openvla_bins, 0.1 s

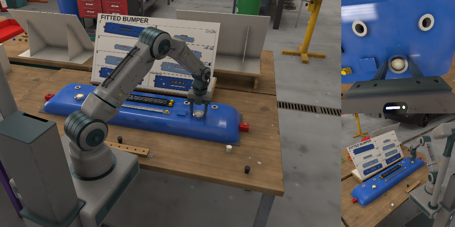R 139 -1 1408, 0 82 57, 97 14 -20, 57. Base. Camera 890, 0 -82 -57

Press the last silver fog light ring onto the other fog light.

128 130 129 128 128 128 108 128 128 128
